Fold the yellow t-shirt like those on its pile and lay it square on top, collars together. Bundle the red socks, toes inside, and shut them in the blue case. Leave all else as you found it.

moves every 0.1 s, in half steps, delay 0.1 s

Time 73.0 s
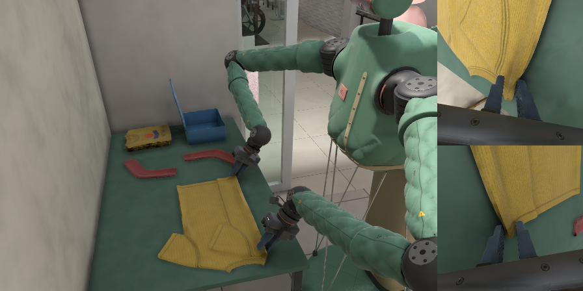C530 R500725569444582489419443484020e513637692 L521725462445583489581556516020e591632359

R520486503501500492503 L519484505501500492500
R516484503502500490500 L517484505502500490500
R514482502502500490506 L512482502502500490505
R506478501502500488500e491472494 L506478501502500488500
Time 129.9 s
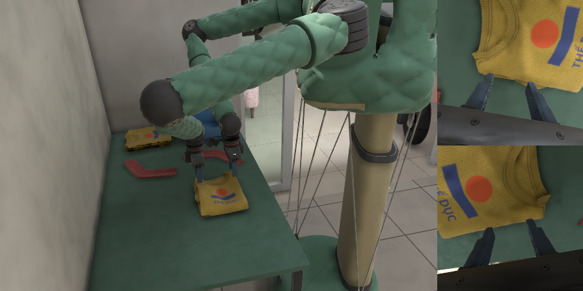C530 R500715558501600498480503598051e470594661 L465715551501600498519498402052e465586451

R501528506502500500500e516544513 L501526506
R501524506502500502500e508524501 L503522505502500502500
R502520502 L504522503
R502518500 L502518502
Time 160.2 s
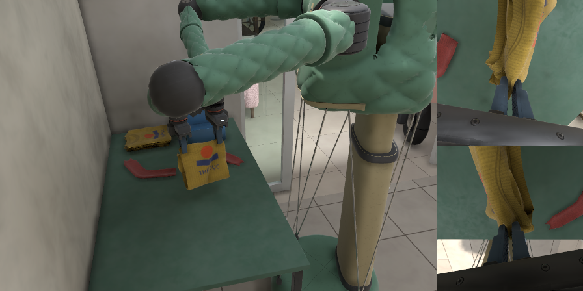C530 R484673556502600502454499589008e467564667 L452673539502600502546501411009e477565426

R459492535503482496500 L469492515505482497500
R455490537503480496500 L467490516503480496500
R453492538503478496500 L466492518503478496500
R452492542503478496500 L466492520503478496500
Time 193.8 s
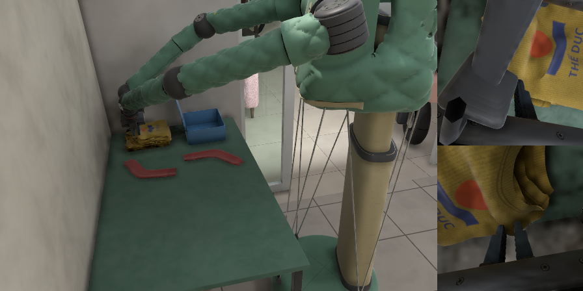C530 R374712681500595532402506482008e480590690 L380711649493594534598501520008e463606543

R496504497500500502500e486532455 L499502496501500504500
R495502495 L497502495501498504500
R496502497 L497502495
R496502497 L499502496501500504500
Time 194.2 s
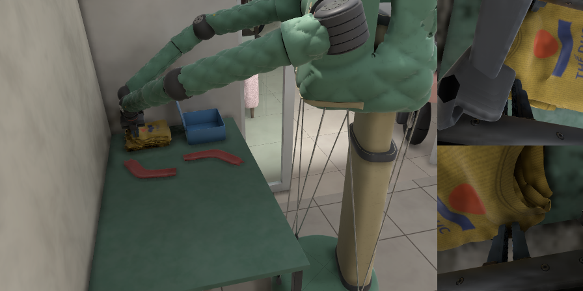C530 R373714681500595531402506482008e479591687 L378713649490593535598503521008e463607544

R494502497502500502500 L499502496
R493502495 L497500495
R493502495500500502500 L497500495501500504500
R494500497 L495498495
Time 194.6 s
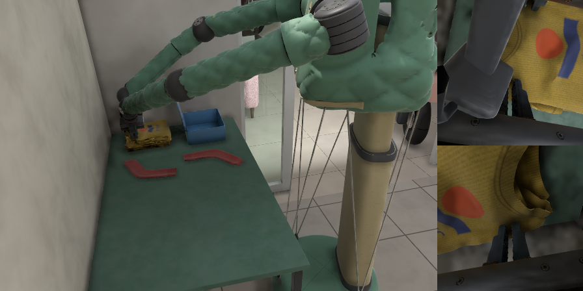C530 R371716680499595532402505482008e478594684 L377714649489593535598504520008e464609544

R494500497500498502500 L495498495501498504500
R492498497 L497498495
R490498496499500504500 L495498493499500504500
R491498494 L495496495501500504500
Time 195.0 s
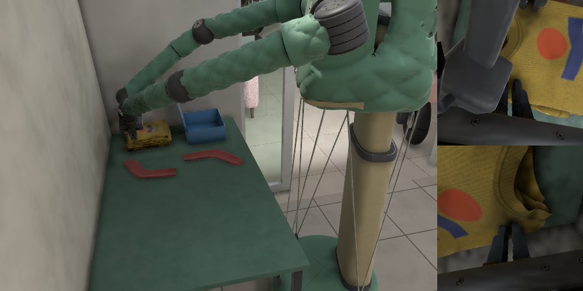C530 R369716680498595531402504481008e478595683 L375716648486592536598506521008e465610546

R493498495 L493496495501500504500
R493496495502500502500 L493498493501498506500
R493496495 L495498493
R492496497 L494496491501500504500
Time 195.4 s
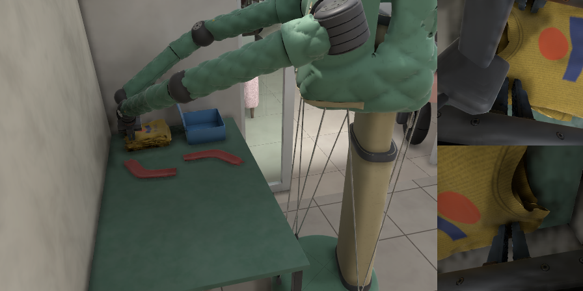C530 R366717679496595531402502481008e477597680 L373716648483592537597509522008e466611547

R492496497500500502500 L495496491501500504500
R493496495 L494496491
R491496494500498502500 L493496493499498506500
R493496495 L497494493
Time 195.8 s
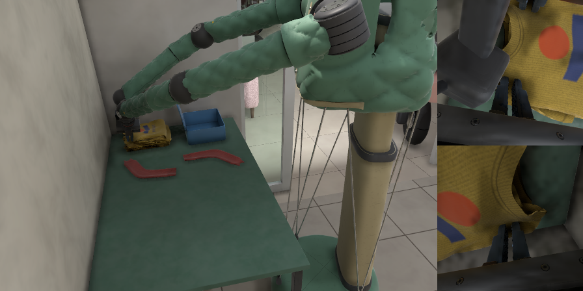C530 R364717679495595530402501481008e476599677 L370717647482591537597510522008e467612549

R494494497502500502500 L497492491501500504500
R496494497 L499494492501500504500
R499494496500500502500 L501492492
L503492492
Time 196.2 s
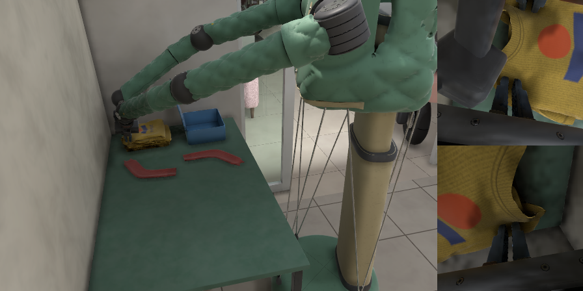C530 R362718679494595531402500481008e476600675 L368717647480590538597512522008e467613549

R502494498
hold
R505492497
hold
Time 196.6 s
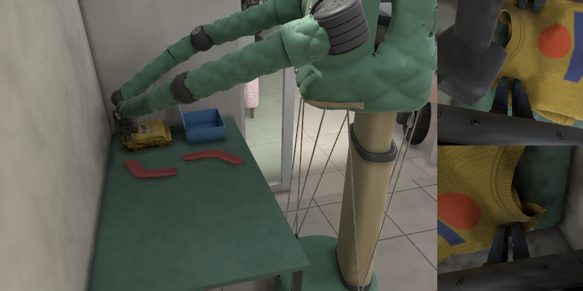C530 R361718679494595530402500481008e476600674 L368717647480590538597513522008e468613550

hold
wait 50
R505490497 L507488493
R505484497 L507482493
R504476499 L507474495498500500500
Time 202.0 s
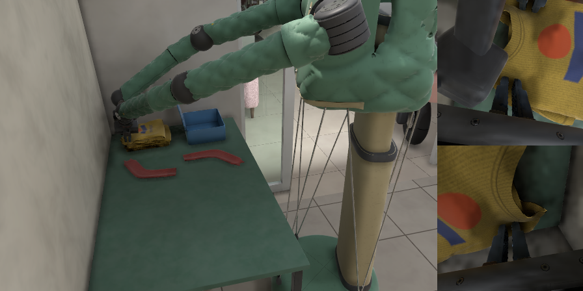C530 R362717678494595530402500481008e476599675 L368717647480590538597513522008e467612549

R506470499 L509468495
R506464499 L511462496498500500500e507490532
R507462497 L509460494496500499500e508490534
R507464495 L509458497496502499500e512498539
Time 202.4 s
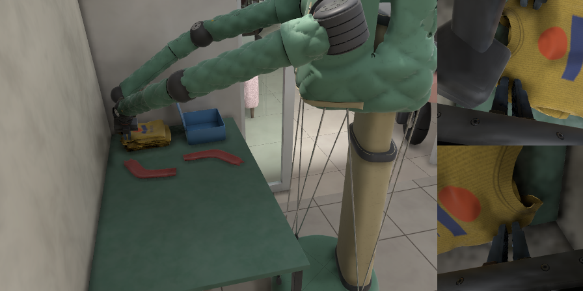C530 R362711678494595530402500481008e476594680 L368711646481591536597512522008e463606545

R506466499 L511466496498502498500e514506537
R509470497502500498500 L511466498499500496500e513506539
R511472498e489508472 L513470498497500495500
R514472498500500498500 L518472499497502495500
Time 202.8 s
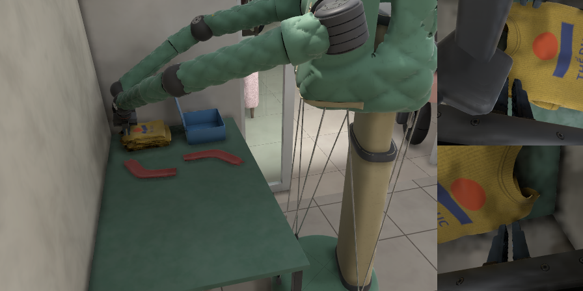C530 R363706678494595531402501481008e477589684 L370706646483592534597510521008e461602543

R520470501501500496500 L523468498499502494500
R526472501501502494500 L527468497499500492500
R528468501501502492500 L531468499499500492500
R532468502501502492500 L532468502500502490500
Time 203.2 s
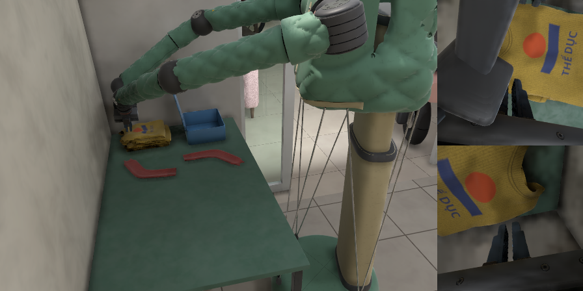C530 R367701679498595531402504481008e478583689 L374701647489594533598505521008e459598539

R534470502501502492500 L533470500500502490500
R536470502502500490500 L536470500500502490500
R538474503504500490500e495502491 L538472503500502488500
R536474502504502490500e496502489 L536474502500502488500
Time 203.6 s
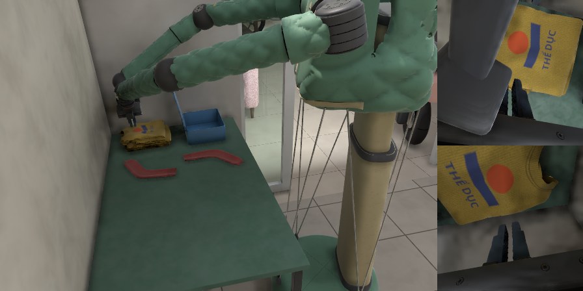C530 R375695680504594533402510482008e480578695 L381695647497594533598497519008e457595535

R534472502502502490500e494504489 L536474500502502488500
R536476502502502490500 L535474500502502490500
R534476502501502492500 L535476500500502490500
R532478502501502492500 L532478502500502490500e508508526
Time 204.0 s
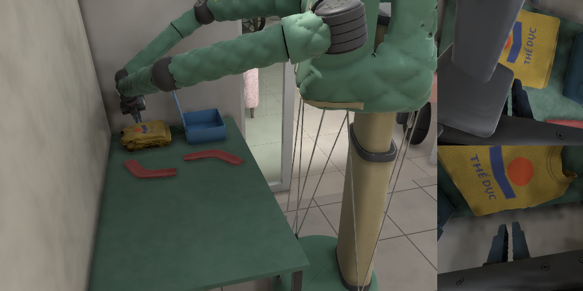C530 R383690681511593534403518484008e482573699 L389690648506594534598487518008e456593531

R528480503501502492500 L528480501501502492500
R524484500501500494500 L522482500501502494500
R520486500501500496500 L521488498501502494500
R514488498501502496500 L516490499501500496500
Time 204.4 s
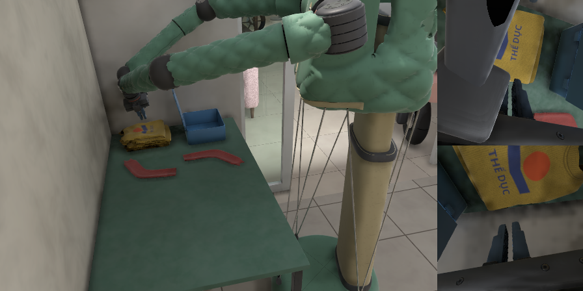C530 R387687682515593535404522484008e484571702 L394687649511593534597482516008e455591529

R508490499 L511492498500500498500
R506494499500500498500 L506492499500500498500
R504496499
L502496498
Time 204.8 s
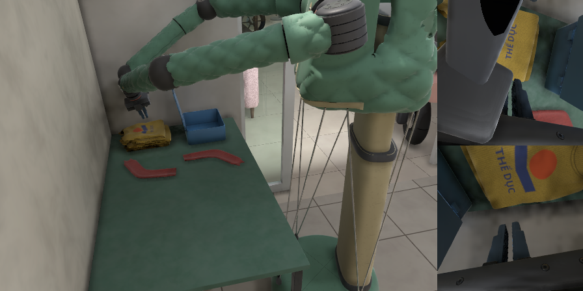C530 R389686682517592535404524485008e484571702 L395687649513593534597480516008e455591529

hold
hold
R500498498 L504500499
R496504497 L506504499
R493510495500500502500 L508510503502500500500
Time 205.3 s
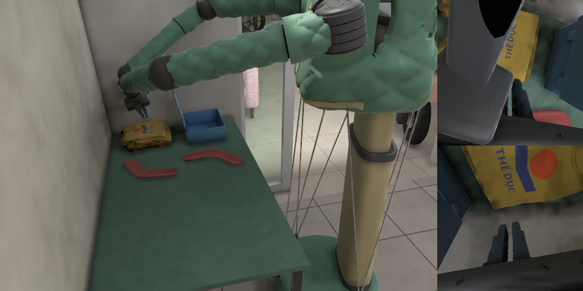C530 R388687682517592535404524485008e483572702 L396687649513593534597480516008e455592529

R489516494 L509516506504500501500
R485522495e478542451 L513522506506500501500
R483528495498500502500e473548446 L513526506506500501500
R481530495 L513528508506500501500
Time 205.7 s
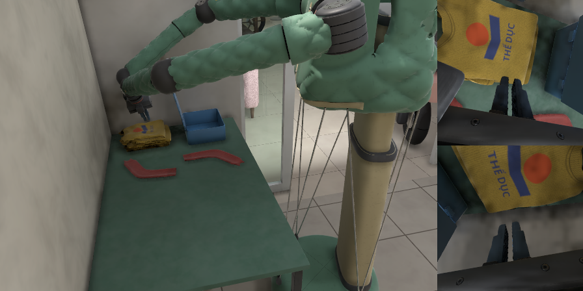C530 R385692681517593534404523485008e481576697 L397692651513592537597480516008e456597530

R481532495498500502500 L514530511506500501500
R481532495497500504500 L514530511506500503500e520540538
R483532495 L515532509504500501500e521536542
R485530495 L513530508504498501500e523542541
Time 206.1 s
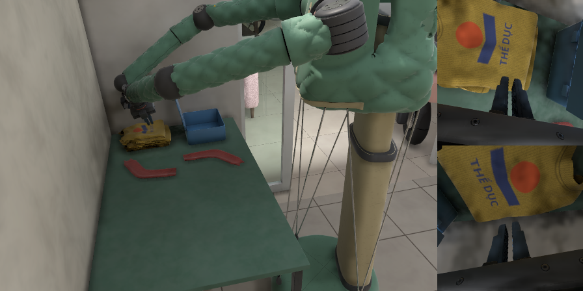C530 R379701680515594532404521484008e479583691 L400701654513590541597480515008e458602532

R487530496500500502500 L511530508504500501500e525546541
R490526496 L509526506504500501500
R494522499 L510522504
R496516497 L508518503
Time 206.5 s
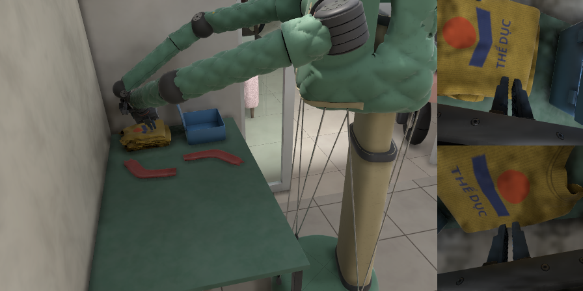C530 R377707680515594531403521484008e477590685 L402707656513589543597479515008e461607534

R500518498 L506518503
R502516500 L504518501
R502516500 L504516501
R502516498 L504514501
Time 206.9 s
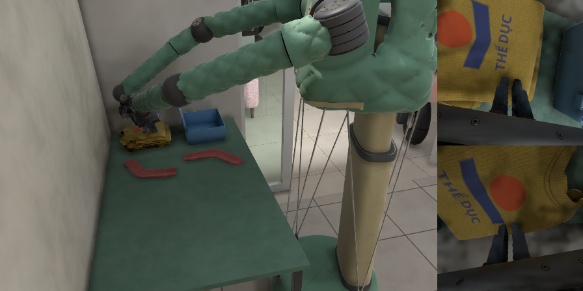C530 R376712680515594531403521484008e477594682 L402712657512589543597479514008e463611537

R502512498 L504510499
R502506498 L504508499
R502502498 L502504498
hold
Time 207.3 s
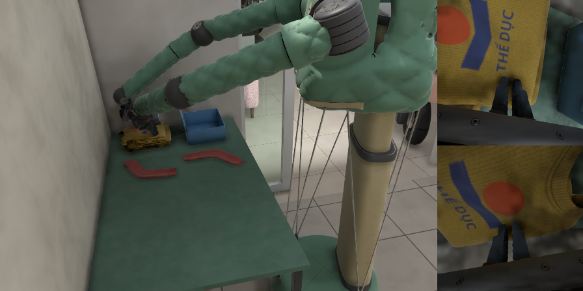C530 R376715680515594532403521484008e477597680 L403716657513589543597479515008e464613538

hold
hold
R504496499
L502496498
R504496499
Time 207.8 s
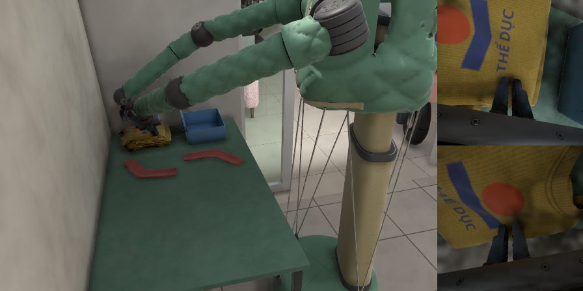C530 R376716681515594532403521484008e477597680 L403716657512589543597480515008e464613538

R504496499 L504496499
R504498499 L502496498
L502498498
R504496499
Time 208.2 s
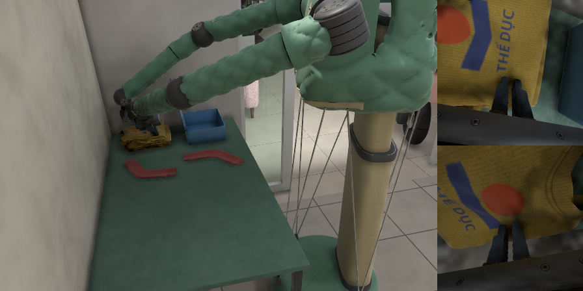C530 R376716681515594532403521484008e477597680 L403716657512589543597479515008e464613539

R504496499 L504496499
R504498499
L502496498
hold
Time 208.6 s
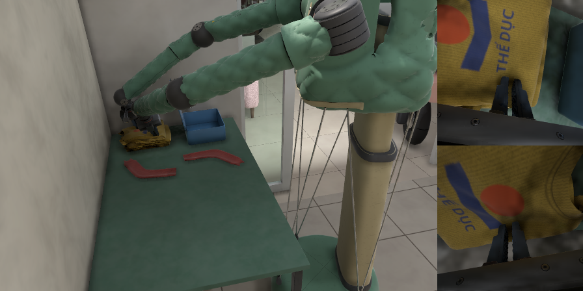C530 R376717681515594531403521484008e477598680 L403717658512589543597480515008e464614539

R504496499500500500500 L502496498
hold
L504496499
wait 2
R504496501 L502496498
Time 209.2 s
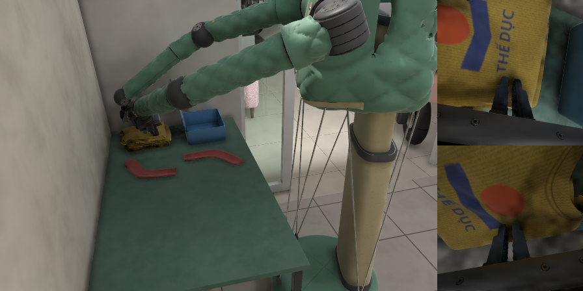C530 R376717681515594531403521484008e477598680 L403717658512589543597480515008e465614539

hold
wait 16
R504496499 L505496497
R506496499 L507496497
R509496497 L509496497
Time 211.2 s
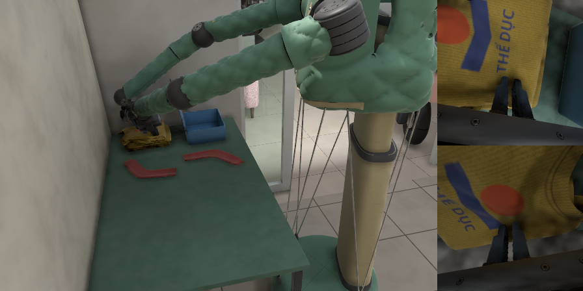C530 R376717681515594531403521484008e477598680 L403717658512589543597480515008e465614539

R511496498 L508496499
R512496500 L510496500
R512498500 L513496498
R513498498 L511496498
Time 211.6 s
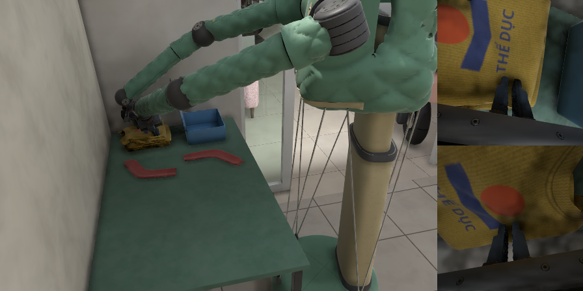C530 R378717681515594531403520484008e478597683 L405717658512589543597480515008e464614538

R513496498 L511496498
R513496498 L513496498
R514498498 L514496498502500502500
R514498500 L514496498
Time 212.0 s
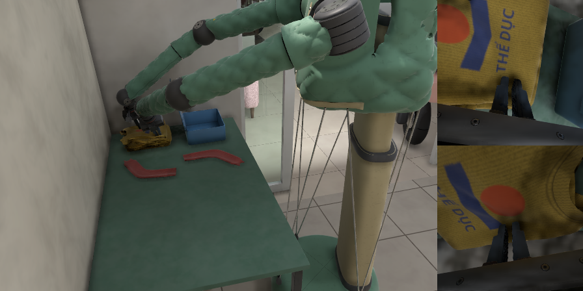C530 R380717681515594531403520484008e479596685 L406717658512589543597480515008e464614536

R512496500 L513496498500500500500
R513496498498498500500 L510498500
R510498500 L510498500
R510498500500500500500 L513496498
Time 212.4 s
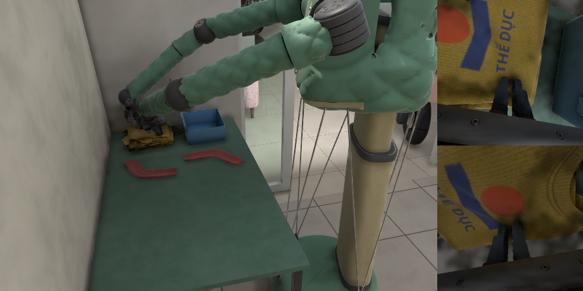C530 R382717681514594531404520483008e480595688 L409717658512589544597480515008e463614535

R511496498 L509496497
R508496499 L507498497
R506498499 L507498497
hold
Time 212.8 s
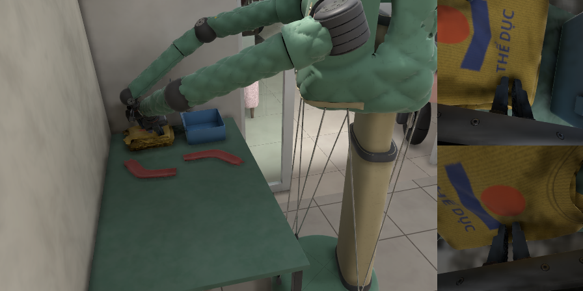C530 R383717682514594531403520483008e481595689 L410717658512589544597480515008e463614534

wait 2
L504496499
R504496499
R504492499 L502492498
R502486498 L502486498
R502480498 L501480496
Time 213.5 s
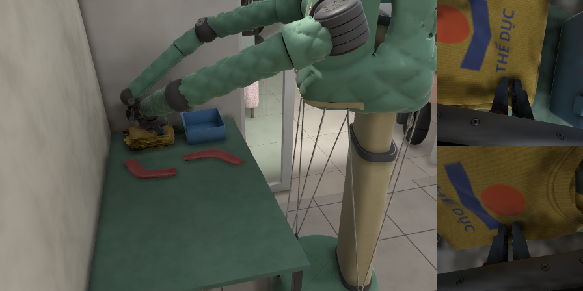C530 R384717682515594531403520484008e481594690 L410717658512589544597480515008e463613534

R503474496 L501474496e504498521
R503470496 L501470496e502494521
R503470496 L501468496
R502470498 L501468496
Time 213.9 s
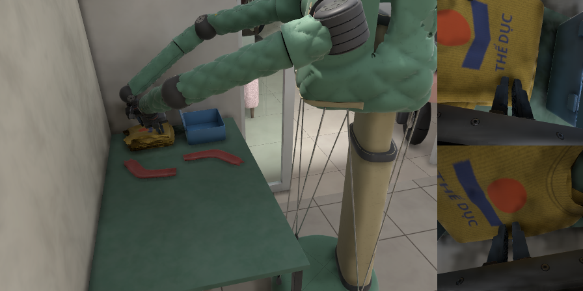C530 R384712681515594531404520483008e481590692 L410712658512589544597480515008e461609532

R500468498e486504475 L499468496
R502470498 L497472495498500500500
R505470497502500498500 L493470493
R507468497 L490466490498500500500
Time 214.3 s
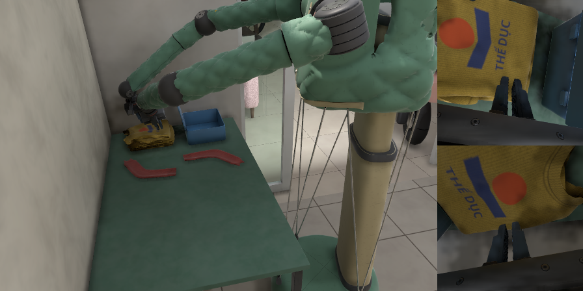C530 R384706681515594531404521484008e481585694 L409706657512590543597480515008e459605530

R507466495 L486466487496500499500
R509464497 L484464487
R510464500502502498500 L484464485496500499500e502492525
R509462497 L480462484496500499500e501490529
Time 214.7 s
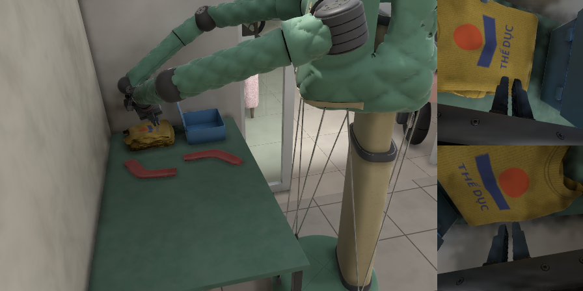C530 R385700681515594532404521484008e482581697 L405699655512590541597480515008e457600529

R509464495502500498500 L480462484496502499500
R511466498 L481466482494502499500
R509466497502500498500 L480466484494500499500
R508466499502500498500e489498482 L482468487496500499500
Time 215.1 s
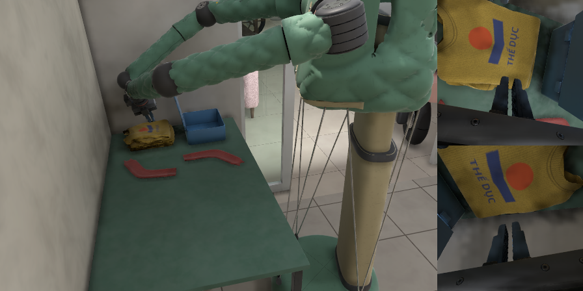C530 R386692681517593533404523485008e483576700 L400691652514592537597479516008e456596529

R510472500502500498500 L484474487496500499500
R509476497 L486476487
R507480497 L490478490498500500500
R505484497 L493484493
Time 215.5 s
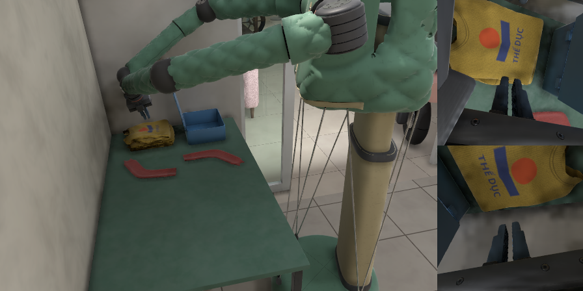C530 R387688681517592534404523485008e484572701 L397687650514593535597479516008e455593529

R505490497502500498500 L497490495498500502500
L501494496
hold
hold
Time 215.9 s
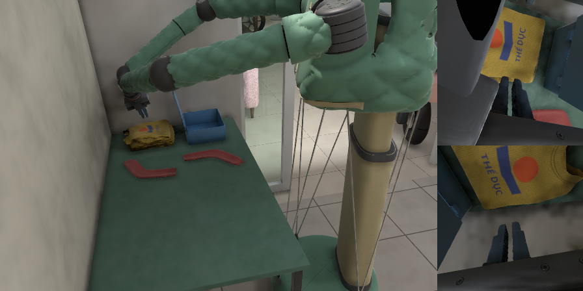C530 R388686681518592535404524485008e483572701 L395686649514593534597480516008e455592529

L503498496502500500507
L501500494502500500514
L497502491502500502500
L496502489504500503519
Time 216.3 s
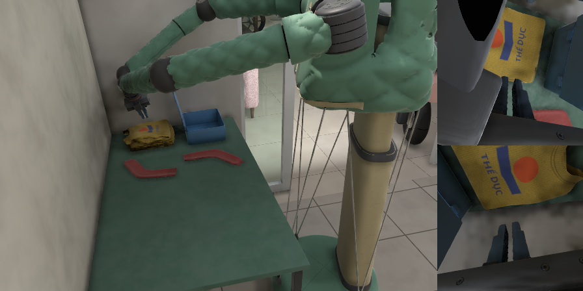C530 R388686681518592535404524485008e483572701 L395687648513593535597480516022e455593528

L493506484506500503500
L491510482507498505506e506522511
L489512480507498505500e506524509
L487512480507498507507
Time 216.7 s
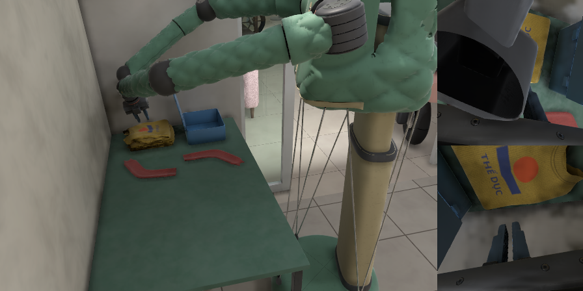C530 R388686681518592535404524485008e483572701 L392690645510591540597483516041e455595524

L489516480509498508500
R502494498 L488516478509498506507
L486518475509498506500
L484518475511498508506
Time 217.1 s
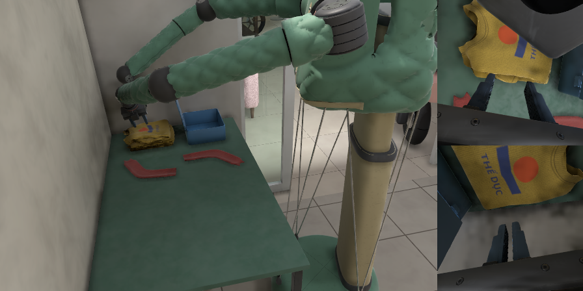C530 R388686681518592535404524485008e483572701 L389694641506589545598486516048e456599518

L484520473511498508500
L484520473511498508507
L482520473511498508500
L482520473511498508506
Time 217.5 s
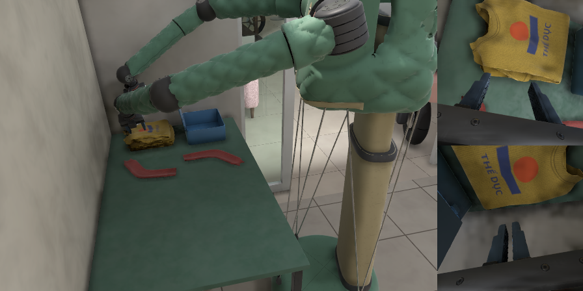C530 R388686681518592535404524485008e483572701 L385700635500585552598490516061e457605511

L486520475511498508500
L484516475509496508507e515536507
L486518475509498508500e515534509
L486516477509498508506
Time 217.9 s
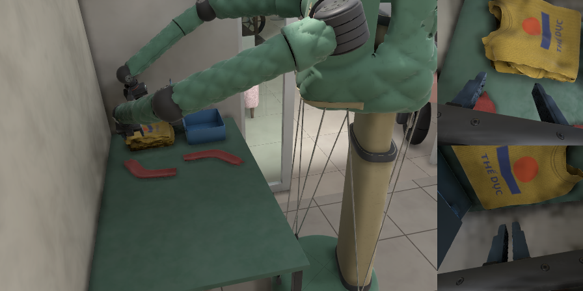C530 R388686681518592535404524485008e483572701 L381705630494581558598494517074e459610506

L488516478509498508500
L489512480509498508507
L489510480507498505500
L491510482505498505507
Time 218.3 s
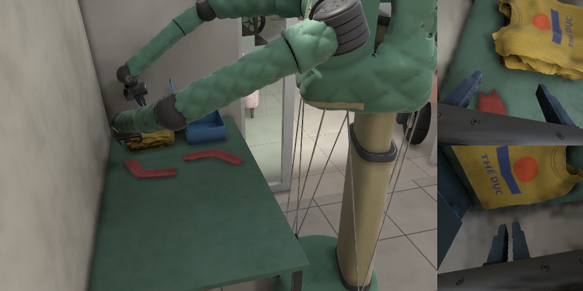C530 R388686681518592535404524485008e483572701 L378709626490577563598498519087e461615502

L494508487505498505500
L496504489506500503506
L497500491504500503500
L499500494
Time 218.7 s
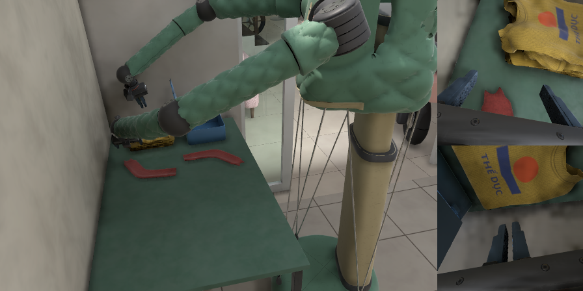C530 R388686681518592535404524485008e483572701 L376711624488574566598500519100e463619500

hold
hold
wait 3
L502492498
hold
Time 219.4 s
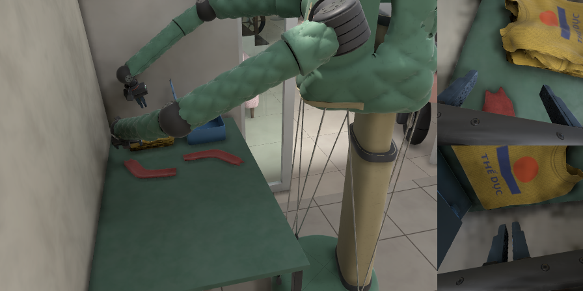C530 R388686681518592535404524485008e483572701 L376711624487574566598500519100e463619500

hold
hold
R502498498500500502500 L506492501500500500488
R500500498 L510488504498500500477
R498502498 L513484508496500497500
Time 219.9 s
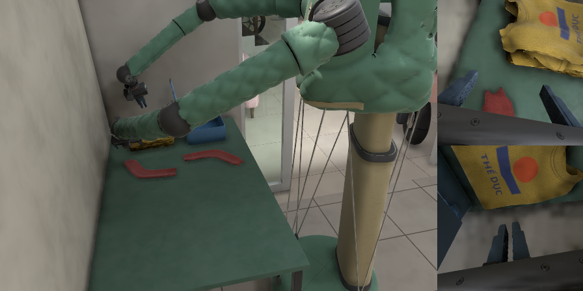C530 R388687681517592535404523485008e484572702 L377711624488575565598500519096e463618500

R496506497500500502500 L516480515495500495469
R494510499498500502500 L521478520493502495500
R494512499498500502500 L524474523493502495488
R492512499 L528472525491502494500e492482545
